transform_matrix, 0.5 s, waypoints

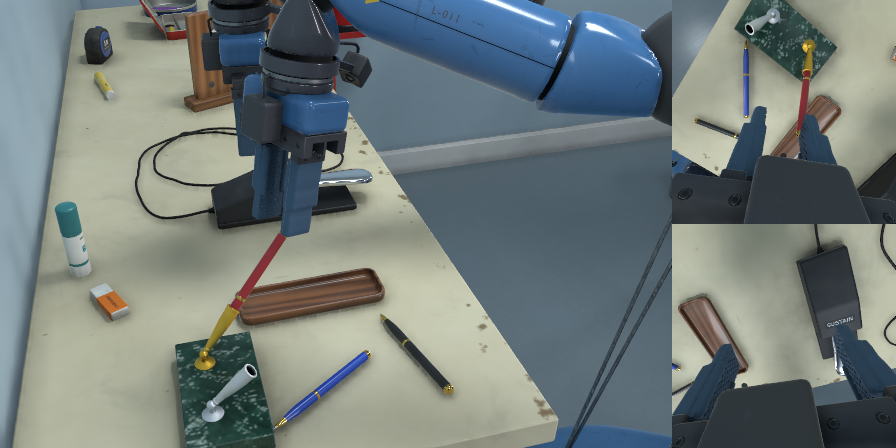R 606 -251 164, 0 0 -100, -14 -99 0, 94. L 611 -19 177, 19 10 -98, 45 -89 -1, 34. Camera 705 582 542, -20 -82 -53, -97 25 -2
right matrix: 0.991 -0.137 0.000 0.606 -0.137 -0.991 0.003 -0.251 0.000 -0.003 -1.000 0.164; gripper: 0.094
left matrix: 0.872 0.451 0.188 0.611 0.439 -0.892 0.104 -0.019 0.214 -0.008 -0.977 0.177; gripper: 0.034

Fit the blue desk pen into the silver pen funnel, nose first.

right matrix: 0.991 -0.137 0.001 0.607 -0.137 -0.991 0.002 -0.251 0.000 -0.002 -1.000 0.164
left matrix: 0.666 0.554 0.500 0.554 0.442 -0.833 0.334 0.021 0.601 -0.002 -0.799 0.058
